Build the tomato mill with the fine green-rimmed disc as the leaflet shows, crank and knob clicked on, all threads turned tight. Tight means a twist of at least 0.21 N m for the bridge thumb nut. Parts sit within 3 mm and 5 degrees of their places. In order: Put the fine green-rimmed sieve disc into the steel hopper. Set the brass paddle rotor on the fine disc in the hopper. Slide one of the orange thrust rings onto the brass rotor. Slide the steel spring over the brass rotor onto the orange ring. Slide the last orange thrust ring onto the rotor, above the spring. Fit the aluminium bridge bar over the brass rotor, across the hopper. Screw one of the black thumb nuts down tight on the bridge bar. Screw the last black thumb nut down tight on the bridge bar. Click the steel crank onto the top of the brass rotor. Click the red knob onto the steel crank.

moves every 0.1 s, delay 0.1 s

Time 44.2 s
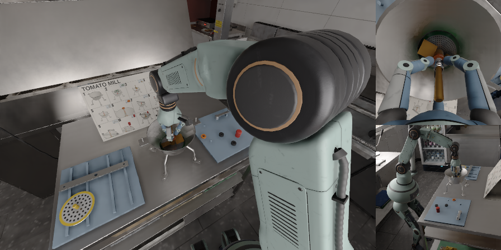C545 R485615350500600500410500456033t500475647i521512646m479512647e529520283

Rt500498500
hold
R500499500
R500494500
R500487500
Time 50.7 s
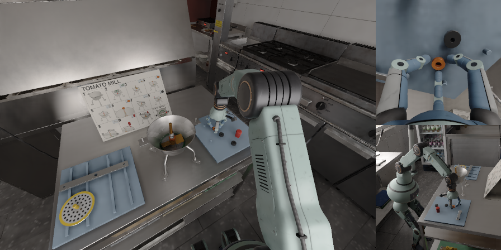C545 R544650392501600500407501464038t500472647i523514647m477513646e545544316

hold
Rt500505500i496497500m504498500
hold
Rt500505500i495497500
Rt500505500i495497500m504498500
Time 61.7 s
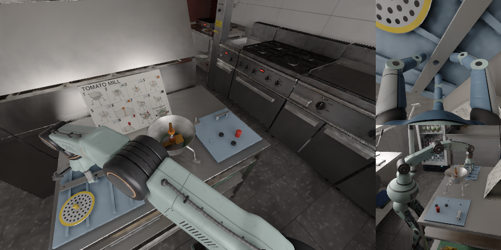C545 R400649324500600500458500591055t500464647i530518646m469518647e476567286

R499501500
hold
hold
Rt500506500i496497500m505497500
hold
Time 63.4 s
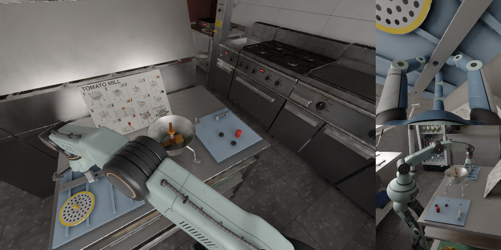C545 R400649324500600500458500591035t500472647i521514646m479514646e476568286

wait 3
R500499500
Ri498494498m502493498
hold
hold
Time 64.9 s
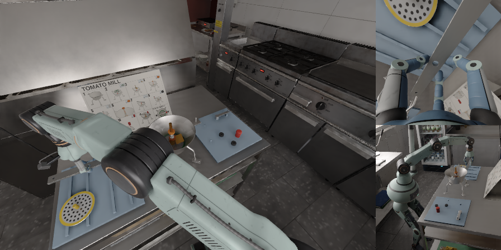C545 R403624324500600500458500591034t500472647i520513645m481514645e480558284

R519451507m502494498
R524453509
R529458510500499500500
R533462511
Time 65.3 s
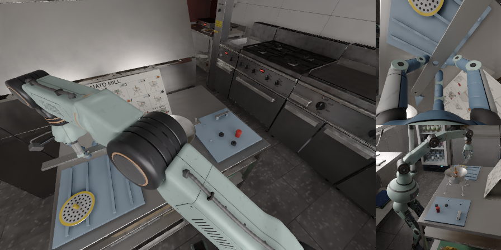C545 R413604328499600500457500590034t500472647i519514645m481513645e488546284

R538466513500499499500
R541471515i498494498
R544477515
R546481516
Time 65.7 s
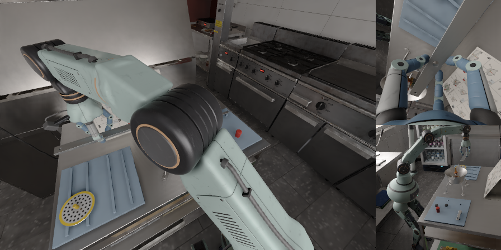C545 R431591334500600500456500590034t500472647i519513645m481513645e502533284

R548485517500499500500i496496498m504496498
R548490517
R549494517
R550497517
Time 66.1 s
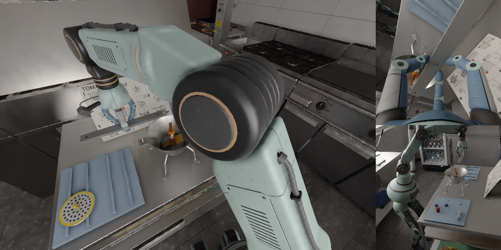C545 R452586341499600500455500589033t500472647i519514645m481514645e517523282

R550499517500499499500
R549502517
R547505517
R543505515
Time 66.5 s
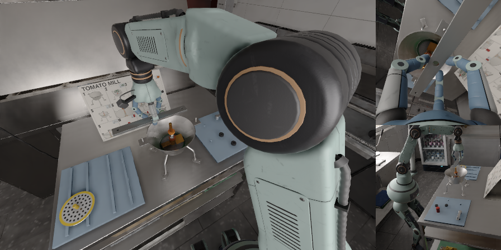C545 R474587348500600500454500589033t500472647i519514645m481514645e528518280

R534505512500499500500
R522504508
R510502504
R503500501
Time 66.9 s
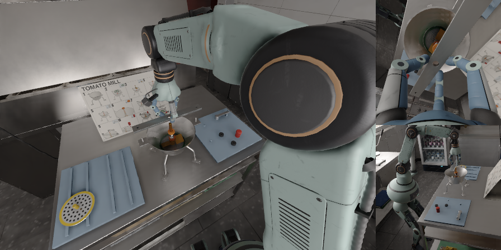C545 R485589352500600500453500588033t500472647i519514645m481514645e532517279

hold
hold
R498508500498501498500
R497516501496502497500
R497517501497501498500
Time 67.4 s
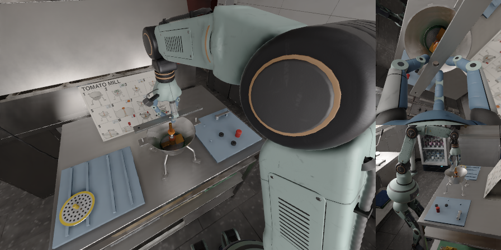C545 R485593352502600497455504589033t500472647i519514645m481514645e530519281

R499513500
R501509499
R501508500
R500510501
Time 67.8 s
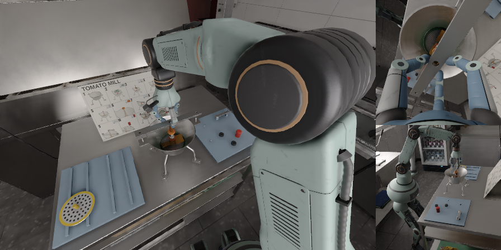C545 R484597352502600496455504589033t500472647i519514645m481514645e529519283

R500511500
R500506499
hold
hold
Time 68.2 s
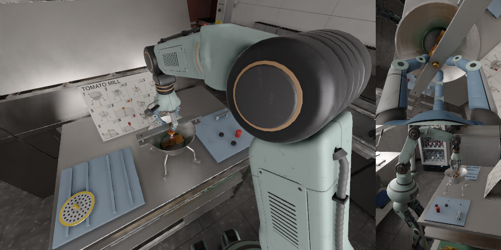C545 R484601352502600496455505589033t500472647i519514645m481514645e529520283

R500503501499500501500
R500506501
R500509500
R500512499
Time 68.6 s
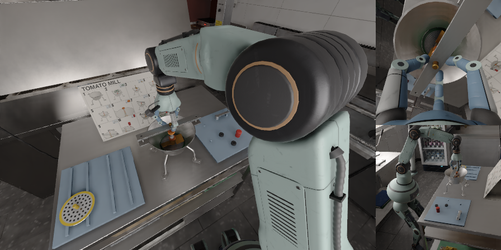C545 R484603352502600495455505589033t500472647i519514645m481514645e529520284

R500513500
R500512500
R500507500
hold
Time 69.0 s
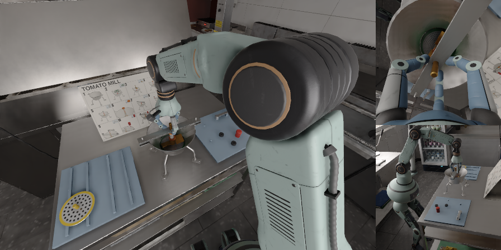C545 R484608352502600495455505589033t500472647i519514645m482514645e528521285

hold
Rt500504499i499498500m501497500
Rt500499500i499500500m501500500
Rt500498500i502501500m498501500
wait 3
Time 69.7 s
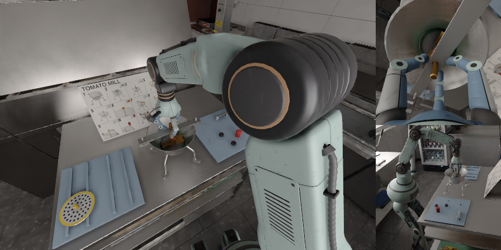C545 R484608352502600495455505589037t500470647i520515645m480515645e528521285

R500498500
R500492500
R500484500
R500476500
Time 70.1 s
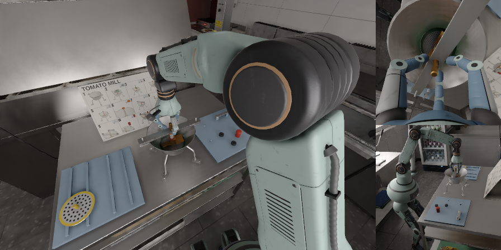C545 R484605352502600495455505589038t500470647i520515645m480515645e529520284

R503469501t500501500i502500501m497500501
R509462504i503500501
R522466509i504500501m496500501
R537480515500501500500
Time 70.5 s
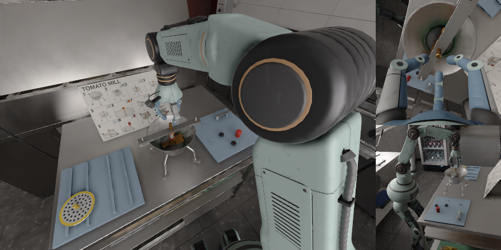C545 R489590354501600496455505589040t500471647i523515646m477515646e532518282

R545493519501502500500
R548501521501502500500
R548506520501502500500
R547511520
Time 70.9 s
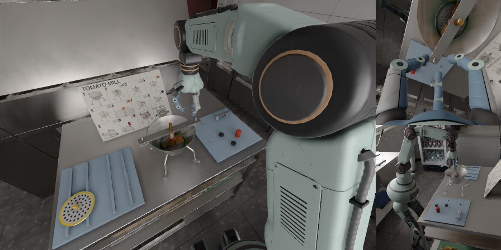C545 R510589362501600496457503590041t500471647i524515646m476515646e538518283

R546515520501501500500
R544519519501502499500
R543523518501502499500
R540528516501502500500
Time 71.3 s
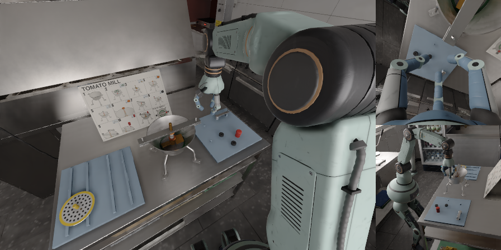C545 R530597371501600497459503591041t500471647i524515646m475515646e543519288

R537533515
R533537514501501500500
R527541512501502499500
R522545509502502499500
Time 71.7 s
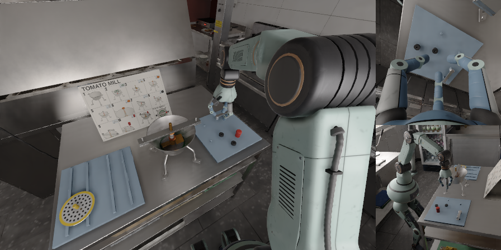C545 R546616377500600498462502592041t500471647i524515646m475515646e546524295

R517547507
R512547505501501500500
R507539503501502500500
R503529500
